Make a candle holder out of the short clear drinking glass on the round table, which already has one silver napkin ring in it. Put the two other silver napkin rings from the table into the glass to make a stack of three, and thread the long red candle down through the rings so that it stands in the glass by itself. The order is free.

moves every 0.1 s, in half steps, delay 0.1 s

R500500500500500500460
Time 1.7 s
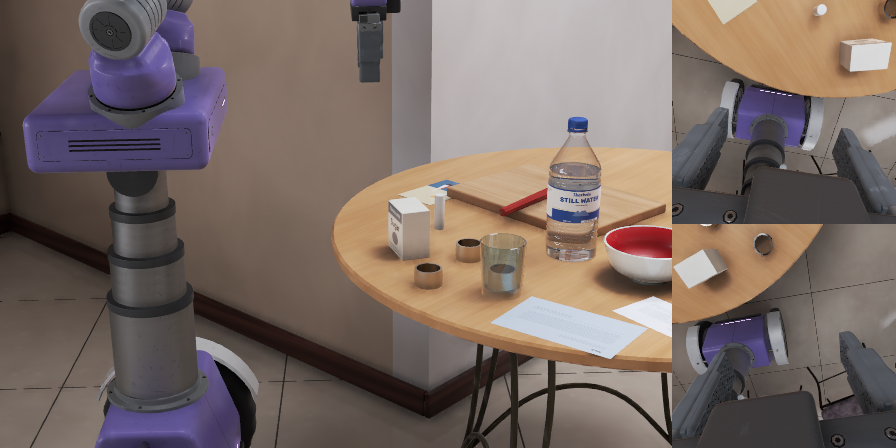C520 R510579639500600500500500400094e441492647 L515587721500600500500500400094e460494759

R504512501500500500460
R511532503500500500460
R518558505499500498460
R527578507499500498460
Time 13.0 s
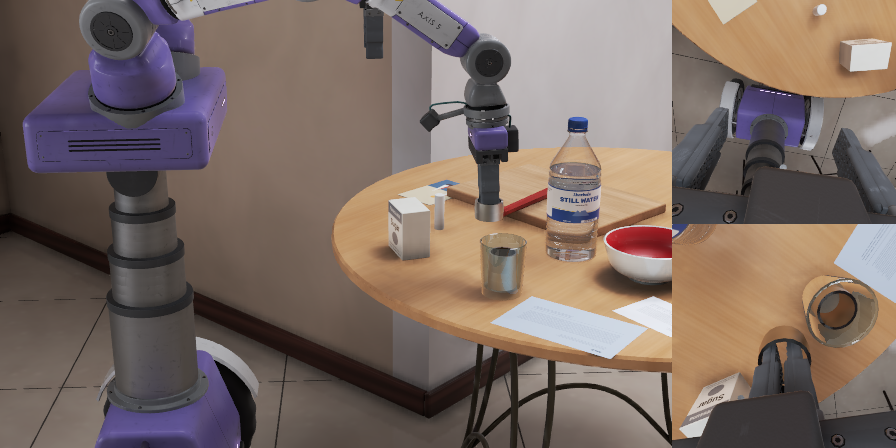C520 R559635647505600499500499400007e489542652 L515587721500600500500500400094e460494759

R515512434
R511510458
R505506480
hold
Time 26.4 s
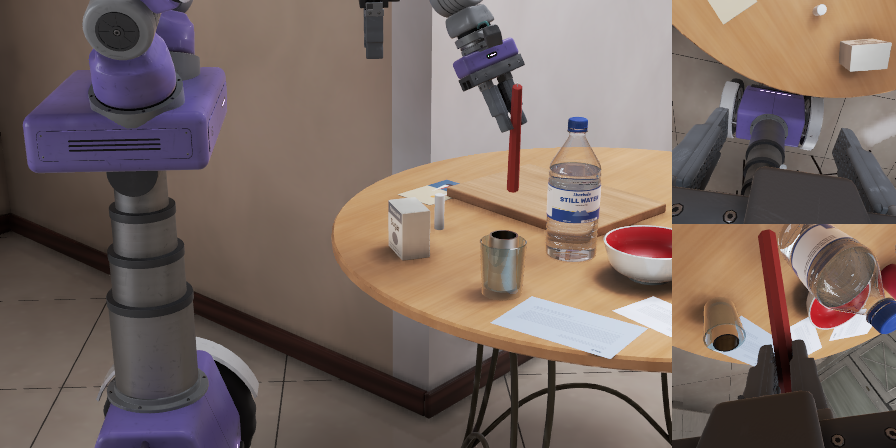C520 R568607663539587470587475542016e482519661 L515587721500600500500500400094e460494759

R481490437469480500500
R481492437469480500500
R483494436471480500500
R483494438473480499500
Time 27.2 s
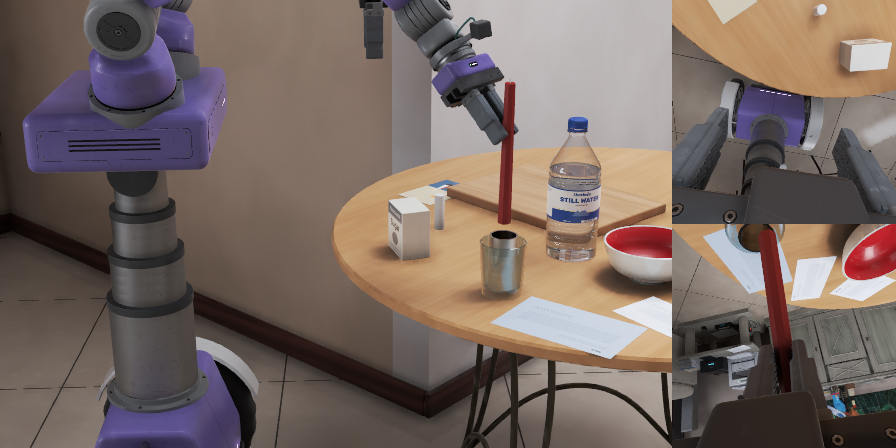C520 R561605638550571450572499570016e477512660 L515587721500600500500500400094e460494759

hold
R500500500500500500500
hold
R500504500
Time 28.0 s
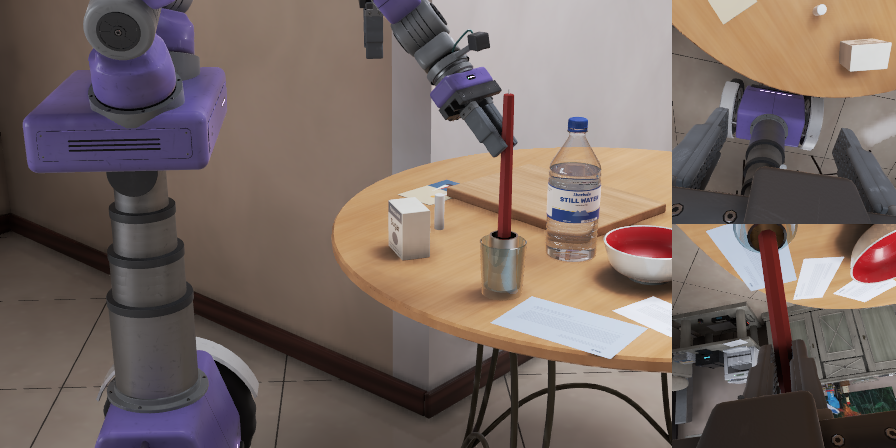C520 R561612637551570449571500571016e480516660 L515587721500600500500500400094e460494759

R498570501e526544495
R500566500
R500550500
R500534500
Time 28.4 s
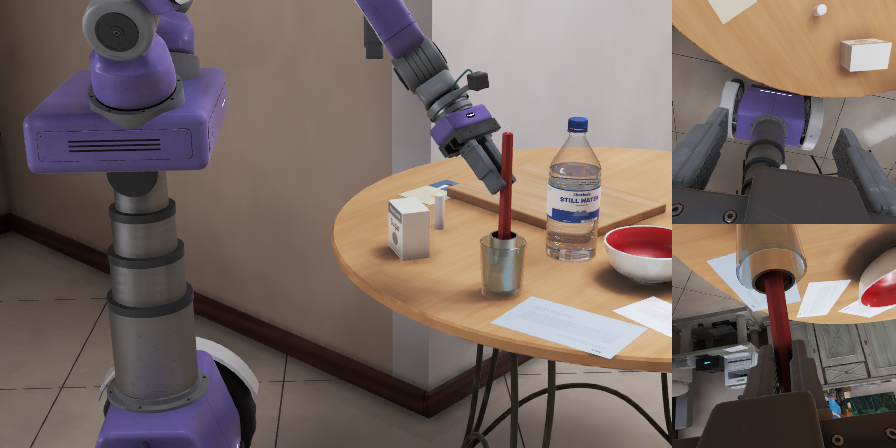C520 R561626637551570449571500571016e485526660 L515587721500600500500500400094e460494759

R498522501
R498516501
R500508500
hold
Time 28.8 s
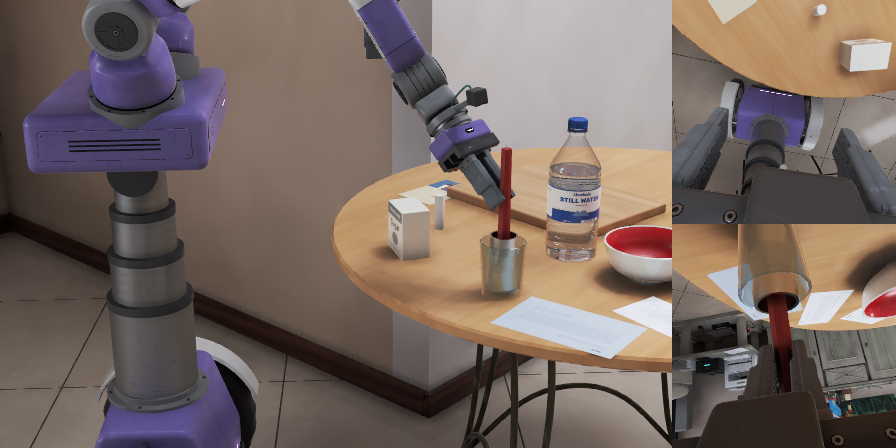C520 R561629637551570449571500571016e487528660 L515587721500600500500500400094e460494759

hold
R500500500500500500526
hold
hold
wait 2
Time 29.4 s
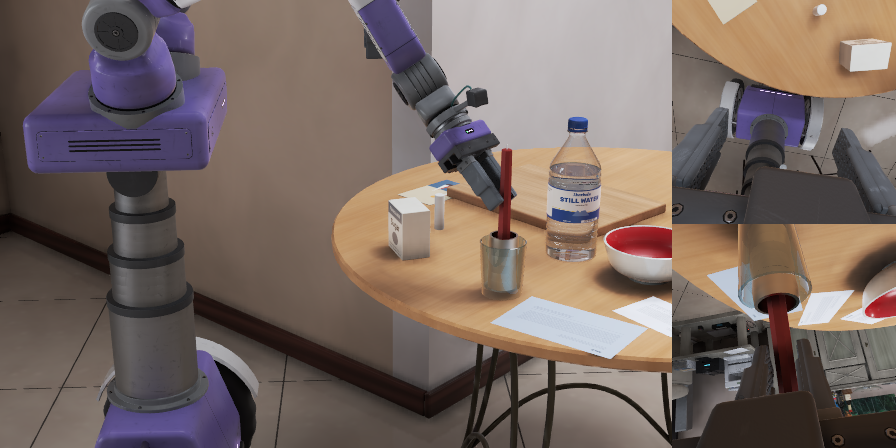C520 R561629637551570449571500571038e487528660 L515587721500600500500500400094e460494759

hold
R497494505
R489484513
R477470523
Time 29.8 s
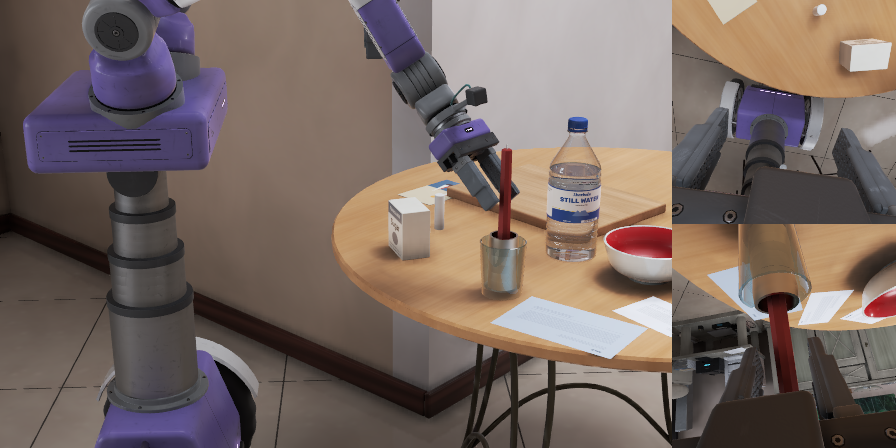C520 R560628638551570449571500571042e486527660 L515587721500600500500500400094e460494759

R467456532
R459446540
R455442548
R452442546
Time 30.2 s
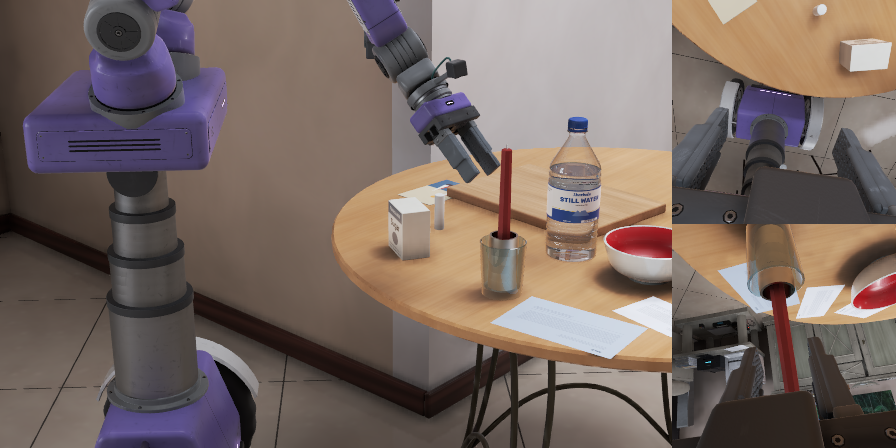C520 R551617647551570449571500571042e480515663 L515587721500600500500500400094e460494759

R455448541
R466460534
R476472525
R487482514
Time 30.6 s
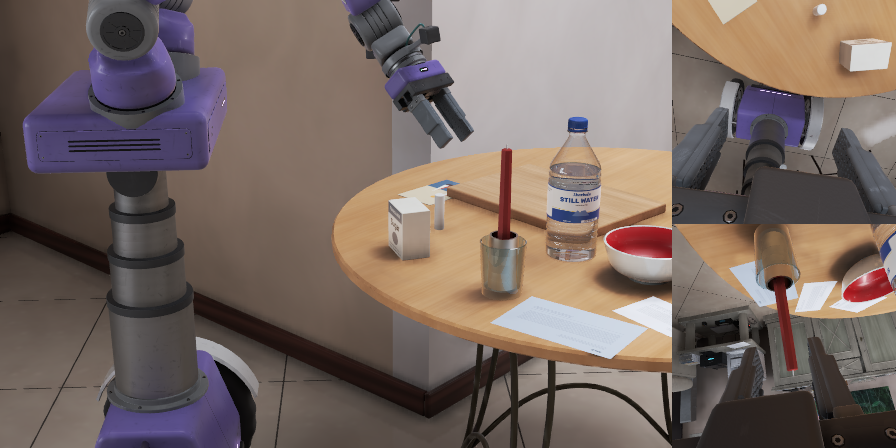C520 R544607654551570449571500571042e473506665 L515587721500600500500500400094e460494759

R495492504
hold
hold
hold
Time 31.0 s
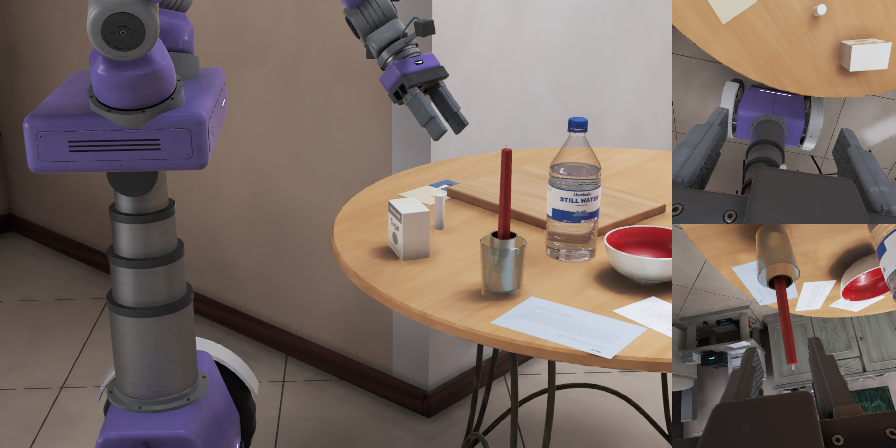C520 R543606655551570449571500571042e472506665 L515587721500600500500500400094e460494759

hold
hold
hold
hold
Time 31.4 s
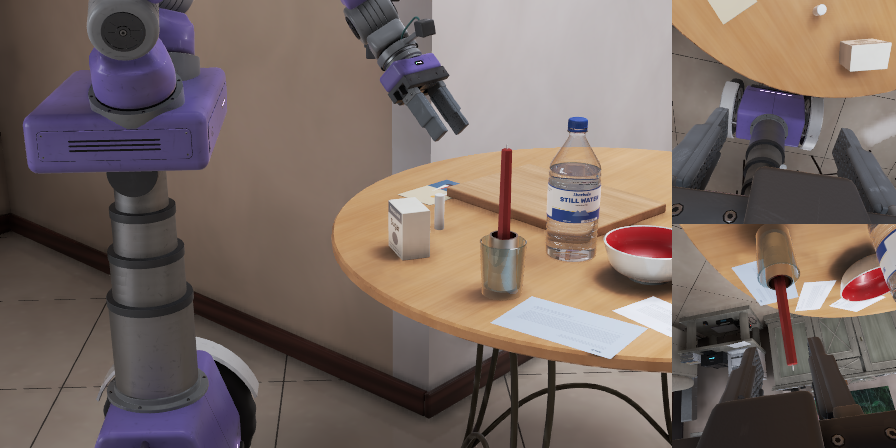C520 R543606655551570449571500571042e472506665 L515587721500600500500500400094e460494759

hold
hold
hold
hold
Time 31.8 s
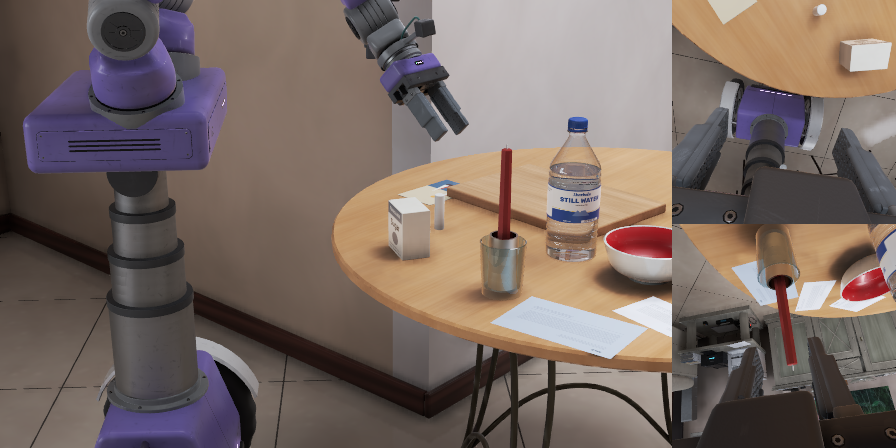C520 R543606655551570449571500571042e472506665 L515587721500600500500500400094e460494759

done
